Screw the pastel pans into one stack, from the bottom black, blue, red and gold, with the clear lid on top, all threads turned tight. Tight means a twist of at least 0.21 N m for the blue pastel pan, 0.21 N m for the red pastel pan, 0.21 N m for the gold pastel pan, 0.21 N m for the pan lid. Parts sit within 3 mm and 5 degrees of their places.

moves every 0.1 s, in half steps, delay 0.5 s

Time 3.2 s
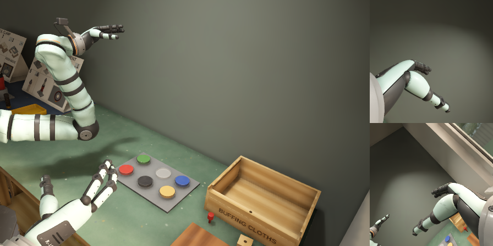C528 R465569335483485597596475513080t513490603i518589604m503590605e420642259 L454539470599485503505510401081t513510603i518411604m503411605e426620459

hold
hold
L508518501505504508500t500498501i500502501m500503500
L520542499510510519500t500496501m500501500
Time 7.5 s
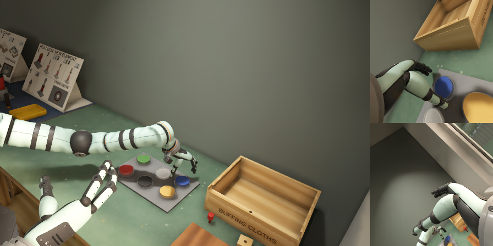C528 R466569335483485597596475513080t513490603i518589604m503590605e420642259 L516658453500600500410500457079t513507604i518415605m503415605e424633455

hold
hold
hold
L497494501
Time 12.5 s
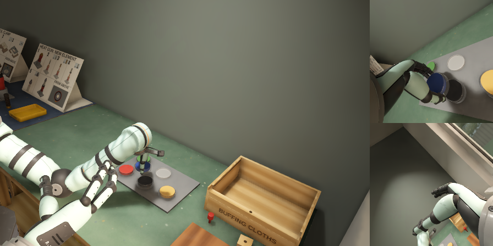C528 R466569335483485597596475513080t513490603i518589604m503590605e420642259 L480651451500600500500500400055t513494605i518427605m503427605e419649420

L497504501
hold
L497498501
hold
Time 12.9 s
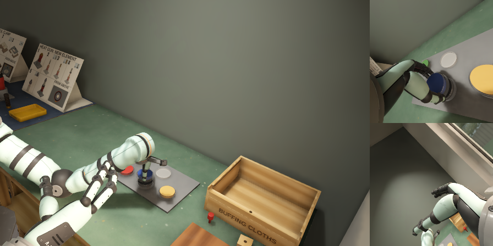C528 R466570335483485597596475513080t513490603i518589604m503590605e420642259 L482657449499600500500500400055t513494605i518427605m503427605e418652423

hold
L497500501
L497504501
L497506501e499502515
L497506501500504500500t501465492e497508520
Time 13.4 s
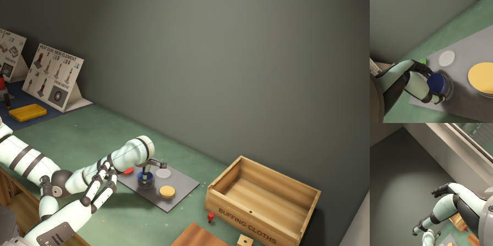C528 R466569335483485597596475513080t513490603i518589604m503590605e420642259 L482660449500600500500500400055t513494605i518427605m503427605e417653423

L497506501498530499500e488524544
L499506502498560499500
L499506504500584500500
L497506503500600500500e464522640
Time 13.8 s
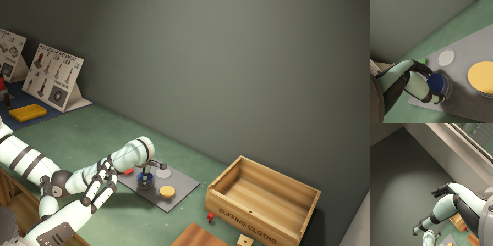C528 R466569335483485597596475513080t513490603i518589604m503590605e420642259 L482661449500600500500500400055t513494605i518427605m503427605e417653423

L502498501498502499500
hold
L500498504
hold
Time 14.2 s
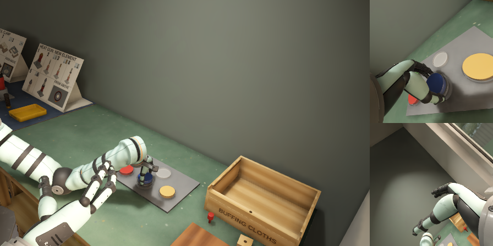C528 R465569335483485597596475513080t513490603i518589604m503590605e420642259 L482660448501600500472501404055t512494605i518427605m503427605e414658433

hold
L500496504
L500488504
L499482502
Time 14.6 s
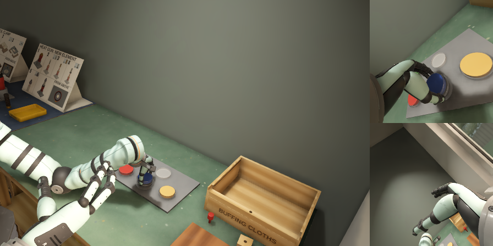C528 R465570335483485597596475513080t513490603i518589604m503590605e420642259 L482661448501600500471500404055t512494605i518427605m503427605e414658434

L496478499t504465492
hold
L494494498
hold
hold
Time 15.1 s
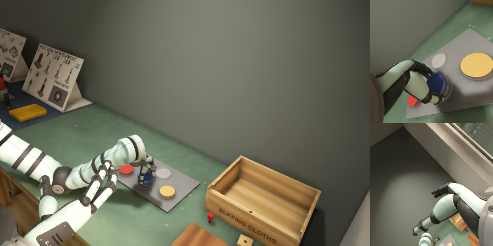C528 R466570336483485597596475513080t513490603i518589604m503590605e421642259 L483660448501600499472500404055t512494605i518427605m503427605e414658434

hold
hold
L496484500
L497470501501498503500
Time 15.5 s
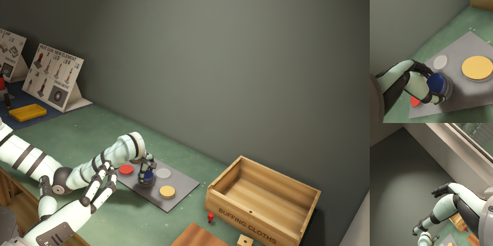C528 R465569335483485597596475513080t513490603i518589604m503590605e420642259 L483658448501600500471500404055t513494605i518427605m503427605e415657432

L498458499501496503500
L498448499
L497444501500504500500
L497444501500514500500
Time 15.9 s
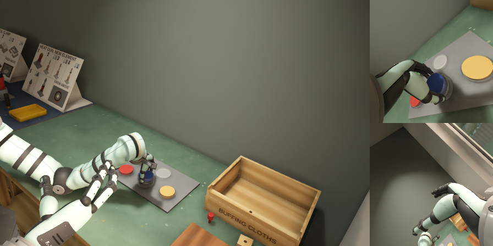C528 R466569336483485597596475513080t513490603i518589604m503590605e420642259 L483658448501600500472500404055t513494604i518427605m503427605e415657432

L497452501500532500500
L497462501500550500500
L497472503500564500500
L497484503500574500500e493516564
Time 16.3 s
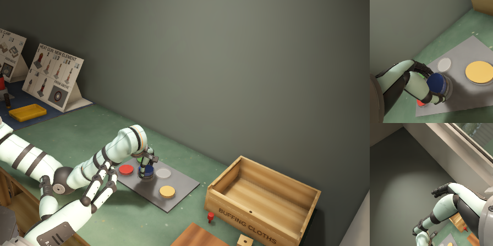C528 R466569335483485597596475513080t513490603i518589604m503590605e420642259 L483650448500600500473500404055t513494604i518427605m503427605e418652427

L497492501500578500500e489516575
L497496501500576500500e488510579
L496496500498562499500e487502574
L495498502497544501500e489496569
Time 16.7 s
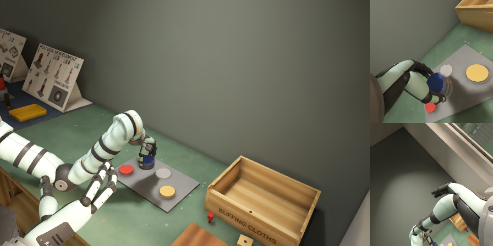C528 R466569335483485597596475513080t513490603i518589604m503590605e420642259 L483640448500600500451500413055t513494604i518427605m503427605e420649428

L497498501497524501500
L497498501
L497496501498502499500
hold
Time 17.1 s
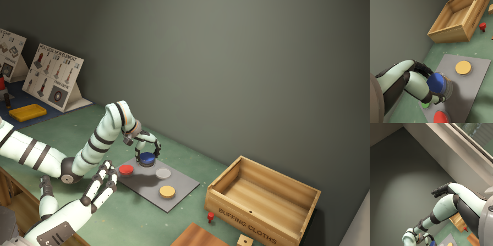C528 R466569336483485597596475513080t513490603i518589604m503590605e420642259 L483638448500600501411501453055t513494604i518427605m503427605e418652442

hold
Le498496512
Le494486551
Le487468591
